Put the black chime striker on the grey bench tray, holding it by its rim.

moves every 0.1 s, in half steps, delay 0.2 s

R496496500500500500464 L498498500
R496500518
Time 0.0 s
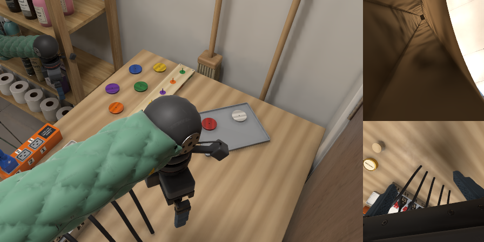C550 R500641318500600500539500408110e398584243 L382736486500600500539500408110e282727547

R498508546500502500500
R498512574
R498516594500502500500
R500520604500504498500
R500522608
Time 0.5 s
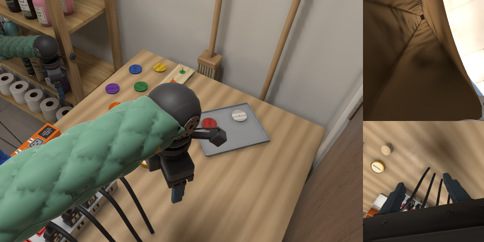C550 R500644329500600500538500407074e402576248 L382736486500600500539500408110e282727547

R500520608502502500500
R500520608502502500500
R500520606502504498500
R500518606502504498500
R500520606
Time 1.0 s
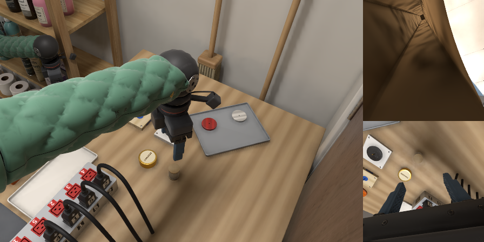C550 R501651359500600499535499406074e419558268 L382736486500600500539500408110e282727547

R500526608502502500500
R500538602502504500500
R500550590502504498500
R500562574
R500574554500502498500
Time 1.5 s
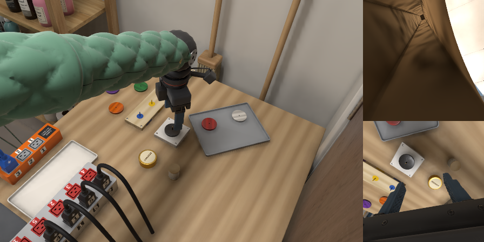C550 R502659385499600499532500405074e435549292 L382736486500600500539500408110e282727547

R500570532
R498558516502502500500
R498534506
R498510502
R496498500
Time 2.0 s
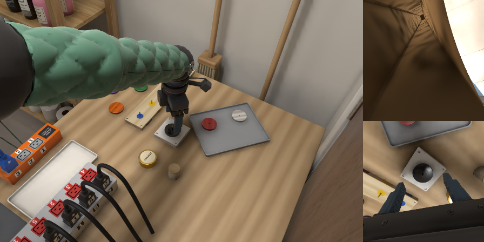C550 R502679398500600500530500405074e446553307 L382736486500600500539500408110e282727547

hold
hold
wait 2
R496494500
hold
hold
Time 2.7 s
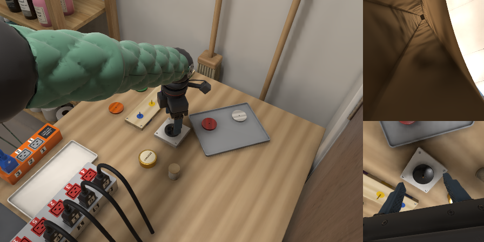C550 R502680398500600500531500405074e447554308 L382736486500600500539500408110e282727547

hold
R498510502
R498524502
R498534502
R498532502
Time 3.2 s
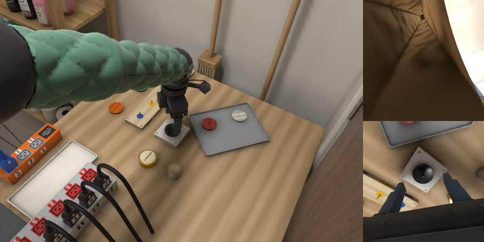C550 R502680398500600500530500405074e447554308 L382736486500600500539500408110e282727547

R498526502
R498518500
R496508500
R496500500
hold
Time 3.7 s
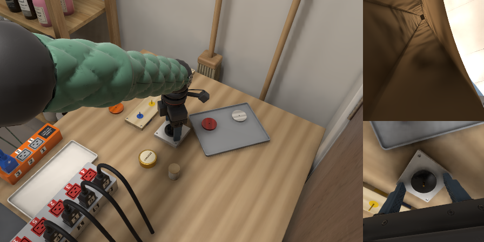C550 R502689398500600500531500405074e450558310 L382736486500600500539500408110e282727547

hold
R498496500500500500468
hold
hold
hold
hold
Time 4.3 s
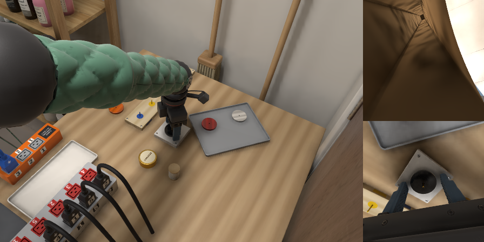C550 R502689398500600500531500405053e450558310 L382736486500600500539500408110e282727547

hold
R498490502
R498480502500500500490
R496466500
R496452500
R498444502
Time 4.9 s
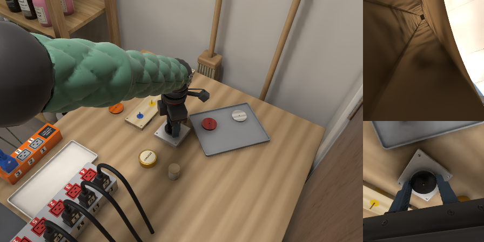C550 R502688398500600500531500405049e450557310 L382736486500600500539500408110e282727547

R498442502
R498458502
hold
R500494500
hold
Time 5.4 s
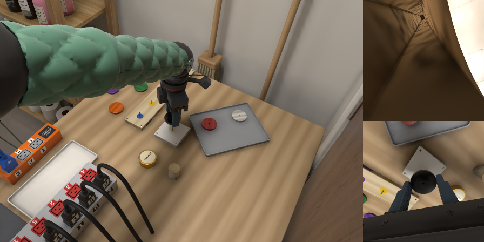C550 R502675398500600500531500405048e445553306 L382736486500600500539500408110e282727547

hold
R518496502
R544498504
R566500506
R580500506
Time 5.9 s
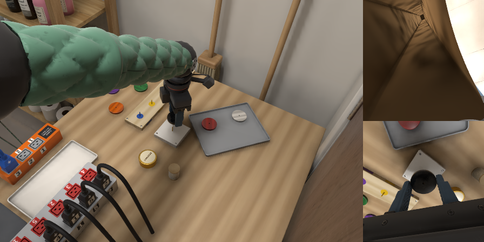C550 R505675398500600500531500405048e446553307 L382736486500600500539500408110e282727547

R594498508500500498500
R600498508
R602500508
R600506508
R582528506
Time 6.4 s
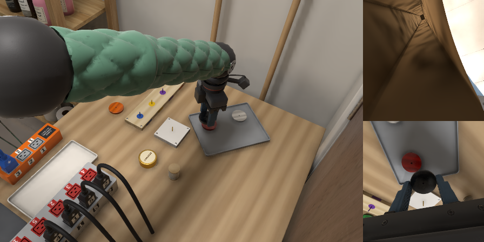C550 R530676400499600500531500405048e453560316 L382736486500600500539500408110e282727547

R564550506
R534556502
R510552500
R498538500
R496524500
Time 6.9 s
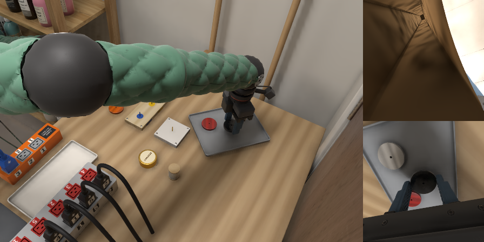C550 R548686401499600500531500405048e462572327 L382736486500600500539500408110e282727547

R498510500
hold
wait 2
R496498500500500500515
hold
hold
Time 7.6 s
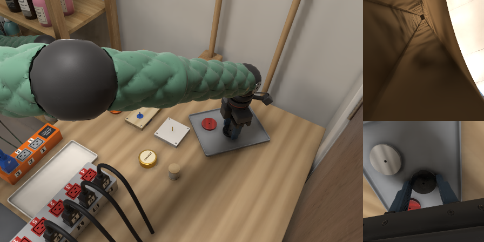C550 R548692401500600500531500405048e463575328 L382736486500600500539500408110e282727547

hold
hold
hold
R498486502
R498470502
R496450500
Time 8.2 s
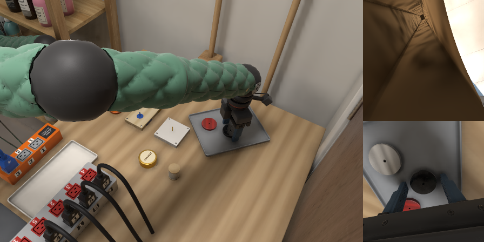C550 R548693401500600500531500405063e463575328 L382736486500600500539500408110e282727547

R494434500
R486426498
R474422496
R468430496
R466444496
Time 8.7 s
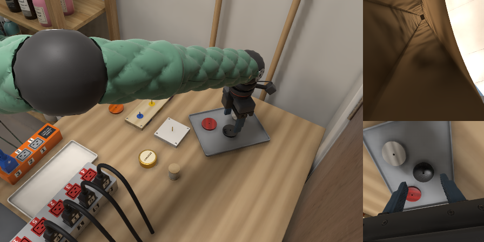C550 R547681401500600500531500405063e460569325 L382736486500600500539500408110e282727547

R474466496
R488484498
hold
hold
hold
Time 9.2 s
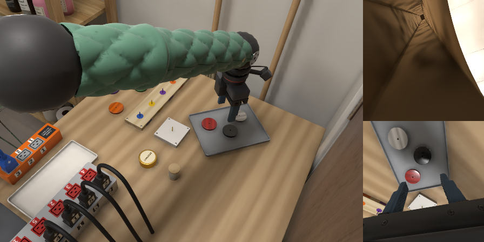C550 R541668400500600500531500405063e455561320 L382736486500600500539500408110e282727547

hold
hold
R496494502e506502518
R496494502
R496494502
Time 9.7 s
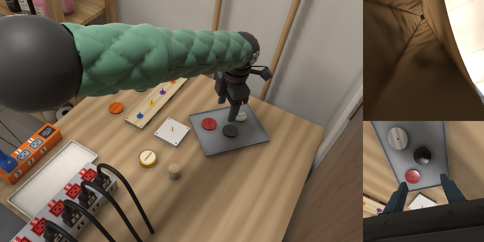C550 R541668400500600500531500405063e455561320 L382736486500600500539500408110e282727547

hold
hold
hold
hold
hold
